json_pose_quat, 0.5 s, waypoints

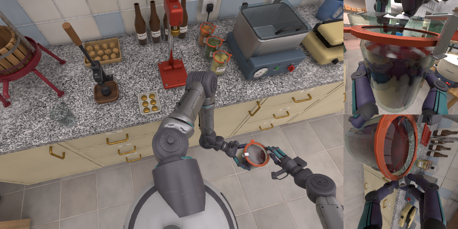R 363 136 160, -9 79 -60, -26 57 78, 7, tips 0 -9 94, 8 16 97, -8 3 93. L 315 136 100, 78 -63 -9, -63 -78 0, 76, tips 0 38 97, 8 -50 96, -8 -49 96. Camera -4 61 763, 10 44 -89, 97 -23 0
{"right": {"position": [0.363, 0.136, 0.160], "rotation": [0.015, -0.137, 0.885, 0.445], "gripper": 0.007, "thumb": [0.000, -0.009, 0.094], "index": [0.008, 0.016, 0.097], "middle": [-0.008, 0.003, 0.093]}, "left": {"position": [0.315, 0.136, 0.100], "rotation": [0.226, 0.696, -0.245, 0.637], "gripper": 0.076, "thumb": [0.000, 0.038, 0.097], "index": [0.008, -0.050, 0.096], "middle": [-0.008, -0.049, 0.096]}}

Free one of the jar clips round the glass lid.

{"right": {"position": [0.364, 0.136, 0.160], "rotation": [0.016, -0.137, 0.886, 0.443], "gripper": 0.000, "thumb": [0.000, -0.007, 0.094], "index": [0.008, 0.008, 0.095], "middle": [-0.008, 0.007, 0.096]}, "left": {"position": [0.315, 0.136, 0.102], "rotation": [0.223, 0.696, -0.246, 0.637], "gripper": 0.061, "thumb": [0.000, -0.003, 0.086], "index": [0.008, -0.028, 0.101], "middle": [-0.008, -0.019, 0.101]}}
